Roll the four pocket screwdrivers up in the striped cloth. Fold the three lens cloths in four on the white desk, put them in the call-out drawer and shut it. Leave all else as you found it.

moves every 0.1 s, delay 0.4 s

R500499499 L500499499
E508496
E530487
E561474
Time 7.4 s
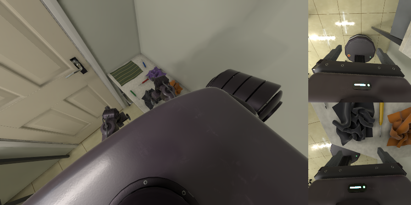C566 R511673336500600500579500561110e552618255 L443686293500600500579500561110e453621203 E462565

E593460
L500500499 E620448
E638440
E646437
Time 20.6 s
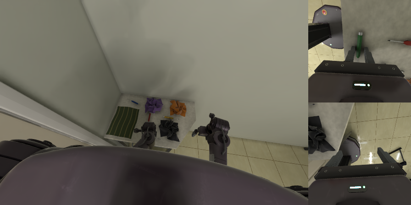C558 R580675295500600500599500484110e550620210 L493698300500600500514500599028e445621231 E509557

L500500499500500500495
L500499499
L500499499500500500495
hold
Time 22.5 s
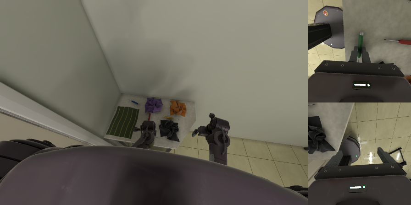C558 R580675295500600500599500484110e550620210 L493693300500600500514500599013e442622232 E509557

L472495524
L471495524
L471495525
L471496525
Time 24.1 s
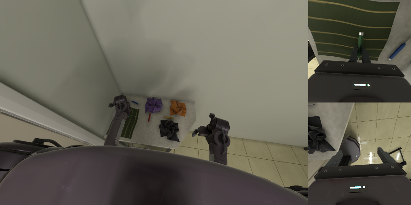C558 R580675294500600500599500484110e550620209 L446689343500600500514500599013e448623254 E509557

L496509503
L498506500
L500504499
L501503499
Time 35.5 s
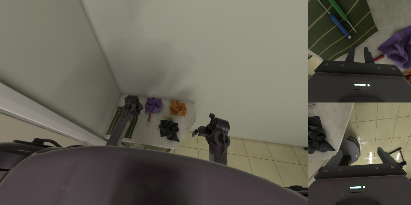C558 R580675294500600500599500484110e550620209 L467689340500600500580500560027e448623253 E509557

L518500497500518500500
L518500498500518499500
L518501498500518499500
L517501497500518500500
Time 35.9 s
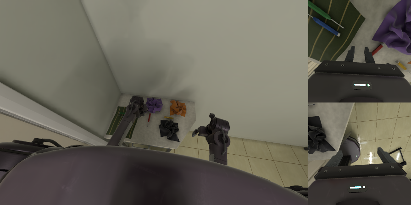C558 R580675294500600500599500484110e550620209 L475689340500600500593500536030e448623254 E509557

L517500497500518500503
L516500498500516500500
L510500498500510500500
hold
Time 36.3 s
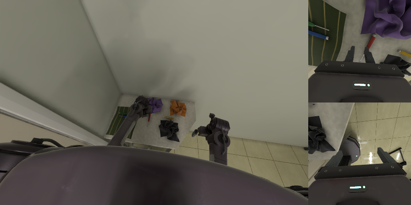C558 R580675294500600500599500484110e550620209 L483689339500600500600500509030e449622256 E509557

hold
hold
hold
hold
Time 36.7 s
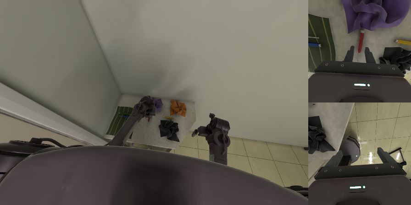C558 R580675294500600500599500484110e550620209 L490690338500600500599500486033e449622258 E509557

L501510499500501500500
L501520500
L500518500
L499510500
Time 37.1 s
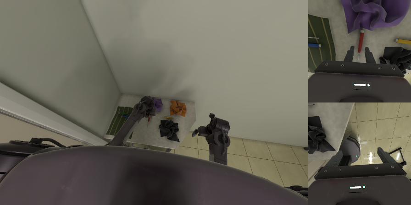C558 R580675294500600500599500484110e550620209 L490690338500600500599500486033e450622258 E509557

L499504499
hold
hold
L499499499500500500495
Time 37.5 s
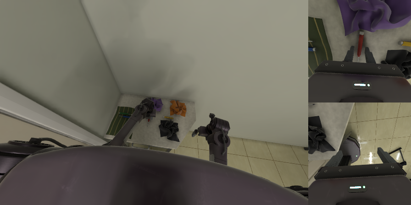C558 R580675294500600500599500484110e550620209 L490697338500600500599500485033e450622259 E509557

hold
L500499500500500500495
hold
L500499499500500500495
hold
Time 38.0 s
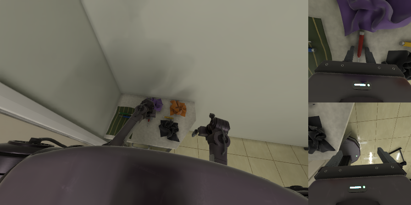C558 R580675294500600500599500484110e550620209 L490697338500600500599500485033e450622260 E509557

L499500499500500500495
hold
L499499499500500499495
hold
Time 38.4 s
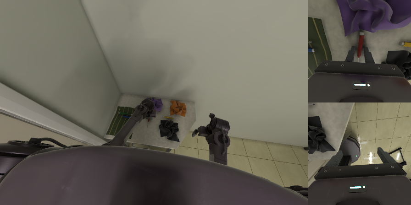C558 R580675294500600500599500484110e550620209 L490697338500600500599500485028e450622260 E509557

L500499499500500500495
L500499499501500500495
hold
L499500499500500500496
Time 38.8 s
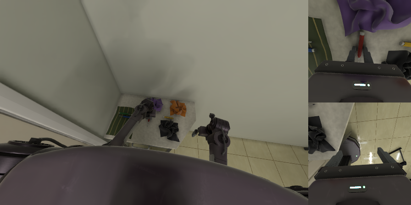C558 R580675294500600500599500484110e550620209 L490697338500600500599500485023e450622260 E509557

hold
L500500500500500500496
L500500499500500500504
hold
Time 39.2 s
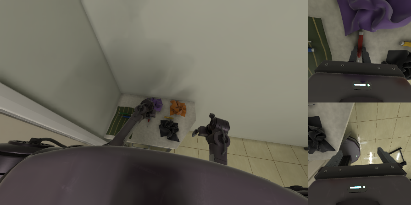C558 R580675294500600500599500484110e550620209 L490697338500600500599500485013e450622259 E509557

hold
L497488497
L495478495500499500500
L490483497500493500500
L484493500500486500500
L482497503500482500500
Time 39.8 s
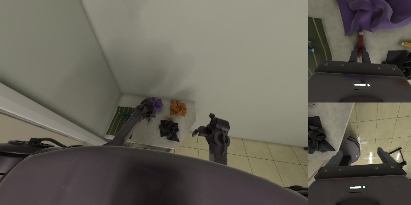C558 R580675294500600500599500484110e550620209 L490697338500600500599500485013e450622259 E509557

L482498503500482500500
L482498503500482500500
L482498502500482500500
L482497502500483501500
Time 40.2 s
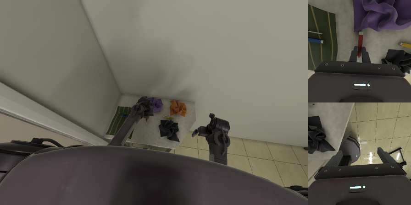C558 R580675294500600500599500484110e550620209 L485691338500600500600500500013e449622256 E509557

L482497502500483501500
L481498502500482500500
L482498502500482500500
L482498502500483500500
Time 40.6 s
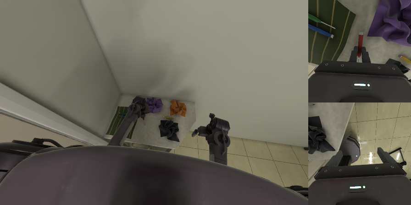C558 R580675294500600500599500484110e550620209 L477690339500600500596500527013e448623254 E509557

L482497502500483500500
L482497502500482500500
L482498502501482501500
L482498502501482501500
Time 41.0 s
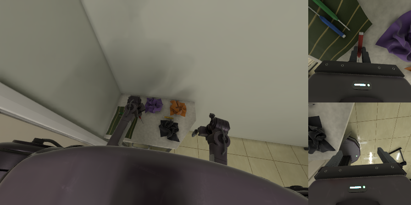C558 R580675294500600500599500484110e550620209 L469689341500600500585500552013e448623253 E509557

L482497502500482500500
L482497503500483500500
L482498503500483500500
L482498502500482500500
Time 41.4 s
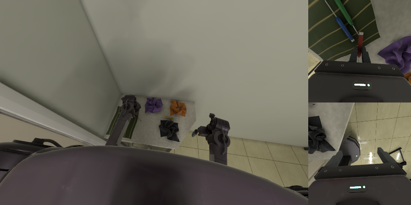C558 R580675294500600500599500484110e550620209 L461689342500600500568500573013e448623253 E509557

L482498502500483500500
L479501502500485500500
L476505503500486500500
L475507504500486500500
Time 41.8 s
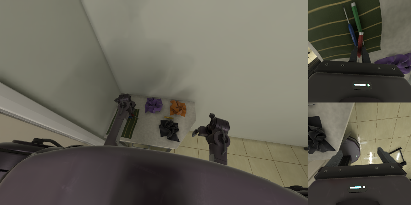C558 R580675294500600500599500484110e550620209 L453688343500600500546500589013e448623254 E509557

L476507504500487501500
L486504502501492501500
hold
L500499498500500500500
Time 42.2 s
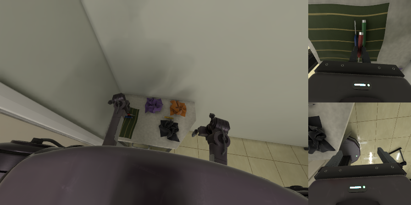C558 R580675294500600500599500484110e550620209 L444689345500600500523500597013e448622256 E509557

hold
L500500499
L500502499
L500505500
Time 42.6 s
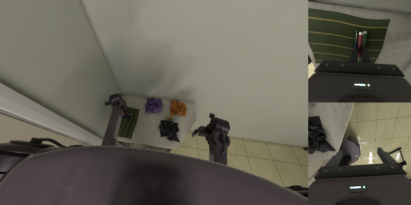C558 R580675294500600500599500484110e550620209 L439691346500600500514500599013e448622258 E509557

L500506499
L500506499500500500510
L500503499500500500505
hold
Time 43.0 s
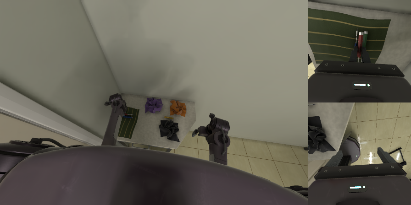C558 R580675294500600500599500484110e550620209 L438692346500600500514500599013e448622258 E509557

hold
hold
hold
hold
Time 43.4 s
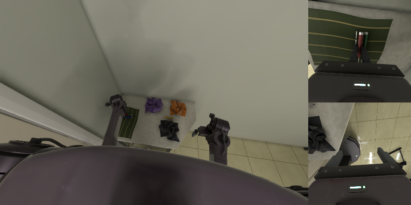C558 R580675294500600500599500484110e550620209 L439694346500600500514500599015e449622259 E509557

hold
L502492499
L503486499500500500503
L502490499e494501495
Le492501495
hold
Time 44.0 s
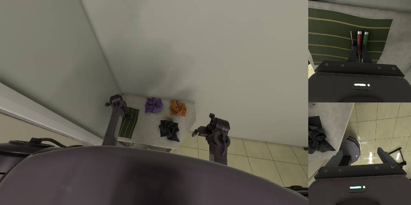C558 R580675294500600500599500484110e550620209 L439694346500600500514500599018e449622259 E509557

Le495500499
hold
Le492499501
hold
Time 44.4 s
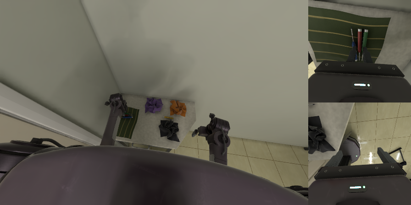C558 R580675294500600500599500484110e550620209 L439690346500600500514501599021e446622257 E509557

Le492499504
Le490499506
Le490498508
Le490498509
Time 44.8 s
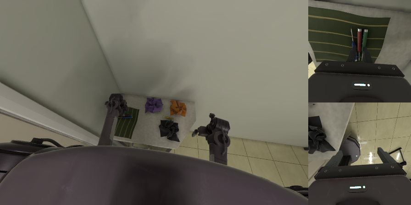C558 R580675294500600500599500484110e550620209 L440690346500600500514500599021e444622256 E509557

Le489497510
Le488497511
Le487496512
L501499499e485495512
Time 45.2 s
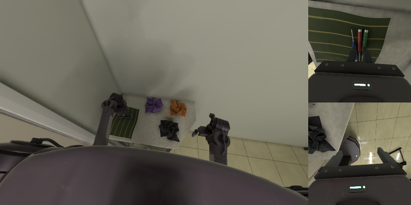C558 R580675294500600500599500484110e550620209 L439690346500600500514500599021e440622258 E509557

Le483493513
L501495499e489495510
L503488499e505500504
L515486498e517504500
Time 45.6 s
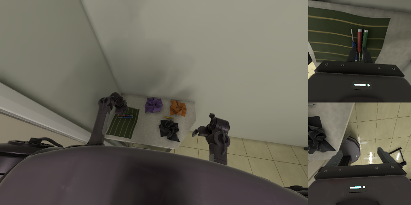C558 R580675294500600500599500484110e550620209 L439690346500600500514500599021e435621262 E509557

L532490496
L541494496
L543495496500501500500
L543495496
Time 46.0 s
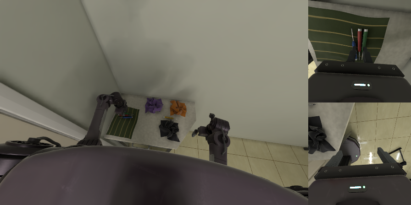C558 R580675294500600500599500484110e550620209 L440688346500600500514500599021e432619266 E509557

L543495496
L542494497
L542494497
L542495496e511498509
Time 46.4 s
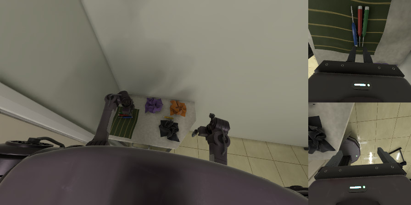C558 R580675294500600500599500484110e550620209 L456685344500600500515500599021e440621265 E509557

L542495496501501500500
L543497496
L545500496500501499500
L546502496
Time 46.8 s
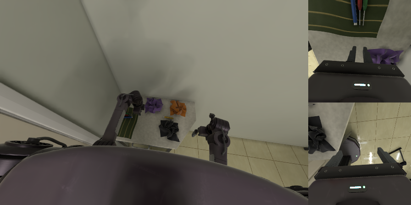C558 R580675294500600500599500484110e550620209 L475683343500600500515500599021e446621265 E509557

L546502496
L546501496500501500500
L545501496e519489519
L545502495e521487520
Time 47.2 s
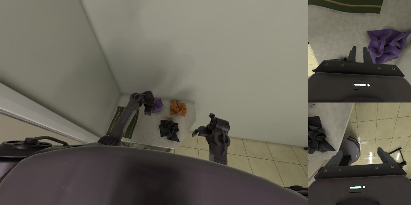C558 R580675294500600500599500484110e550620209 L494682342500600500516500599021e451619269 E509557

L545502496500501499500e523484519
L536507496e521484517
L521515497
L507514498
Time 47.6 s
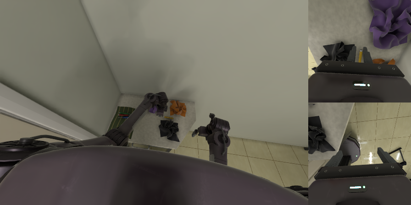C558 R580675294500600500599500484110e550620209 L515683340499600500517500598021e459616276 E509557

L501506499
hold
hold
hold
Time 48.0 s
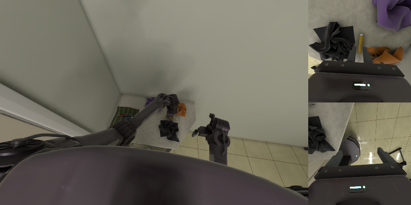C558 R580675294500600500599500484110e549620209 L530688339500600499518501598021e467610283 E509557

hold
Le500496507
Le500494511
L499503499
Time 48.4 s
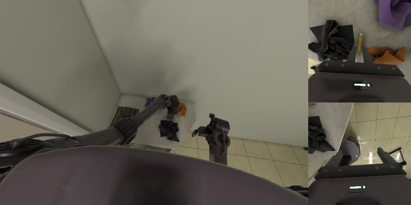C558 R580675294500600500599500484110e549620209 L531689339500600500518500598021e468609283 E509557

L499509499
L500512499500499500500
L501512499
L501511499
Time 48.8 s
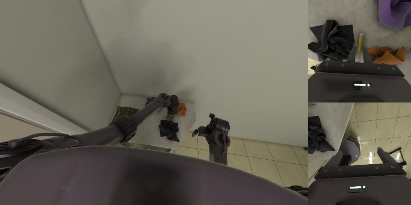C558 R580675294500600500599500484110e549620209 L531689339500600500518500598021e467608285 E509557

L500509500
L498506500
hold
hold
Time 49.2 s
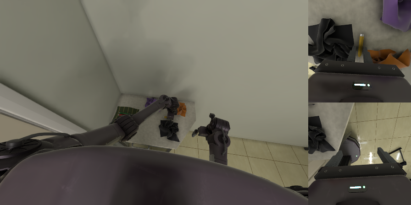C558 R580675294500600500599500484110e549620209 L532695339500600500517500598021e469606287 E509557

L499499498501500500495
Le502496503
L499499499500500500495
hold
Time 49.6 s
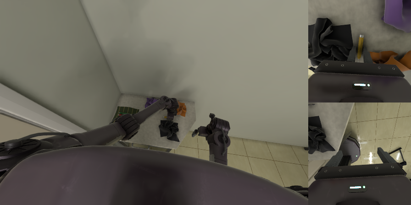C558 R580675294500600500599500484110e549620209 L531697339500600500517500598021e470605287 E509557

hold
L498498499500500500495
hold
L499499499500500500495
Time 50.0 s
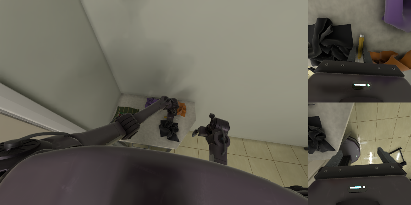C558 R580675294500600500599500484110e549620209 L532698339500600500517500598016e470605288 E509557

hold
L499499499500500500496
hold
L499499499500500499496
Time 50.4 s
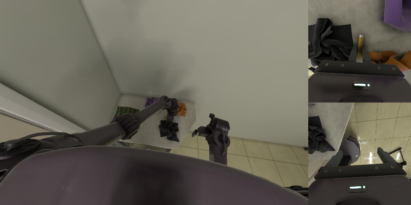C558 R580675294500600500599500484110e549620209 L531697339500600500517500598016e470605288 E509557

L499499499500500499504
hold
hold
L499486498e496507494
L498473498e491512489
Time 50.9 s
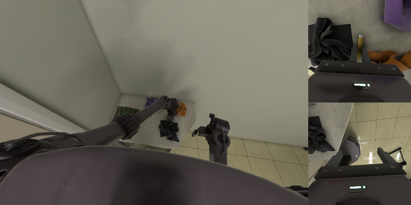C558 R580675294500600500599500484110e549620209 L532697339500600500517500598013e470605288 E509557

L488469499e487515485
L477472499e485517480
L464484501e482518477
L457495503e481516477
L454501503500499501500e481513480
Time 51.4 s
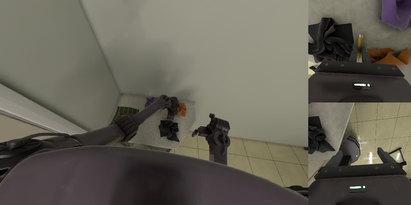C558 R580675294500600500599500484110e549620209 L531692339500600500517500598013e468608285 E509557

L454501503
L455500504500499500500
L455500504500499500500
L455501503
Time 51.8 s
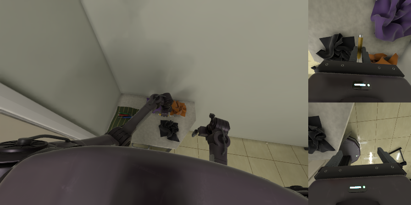C558 R580675294500600500599500484110e549620209 L518684340501600500517500598013e460616275 E509557

L455501503500499500500
L456500503
L456500503500499501500
L456500503500499501500
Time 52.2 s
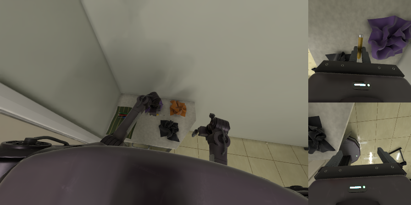C558 R580675294500600500599500484110e550620209 L498684342500600500516500599013e452620268 E509557

L456500504500499500500e489500500
L456500504500499500500
L456500504
L456500503500499500500
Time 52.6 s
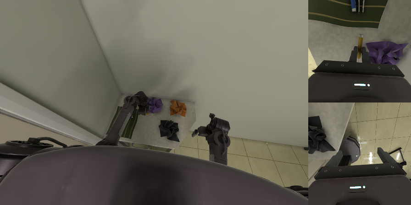C558 R580675294500600500599500484110e550620209 L479685344500600500514500599013e447621263 E509557

L456501503
L455509503
L457514503
L473510501e482496506
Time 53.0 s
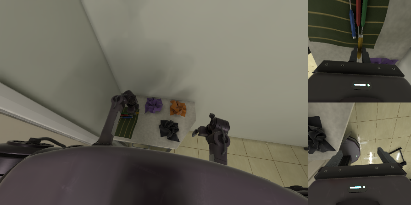C558 R580675294500600500599500484110e550620209 L459685346500600500513500599013e443621262 E509557

hold
hold
hold
hold
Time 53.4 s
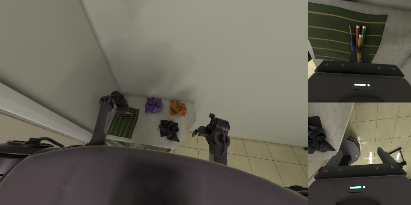C558 R580675294500600500599500484110e550620209 L440689347500600500513500599013e436621264 E509557

hold
hold
L501500500
hold
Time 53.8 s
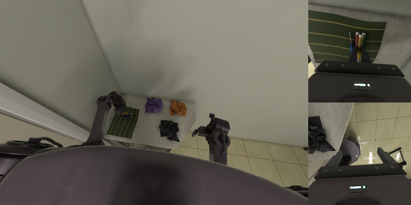C558 R580675294500600500599500484110e550620209 L437690348500600500513500599013e434620264 E509557

hold
hold
L500501498500499500500
L500504498
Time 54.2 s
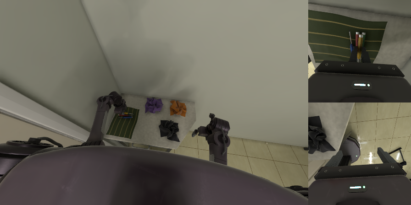C558 R580675294500600500599500484110e550620209 L438690348500600500512500599013e434620264 E509557

L501505498500499500500
L501504499
L500505499
L500506499501499500510
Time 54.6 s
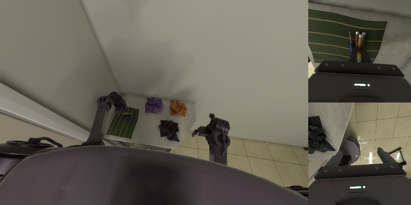C558 R580675294500600500599500484110e550620209 L438691348500600500512500599013e434620264 E509557

L500504499500499500505
L500500499500500500500
hold
L501499499
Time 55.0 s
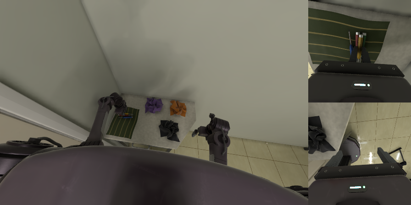C558 R580675294500600500599500484110e550620209 L438694347500600500511500599013e433620264 E509557

hold
hold
hold
L504492499
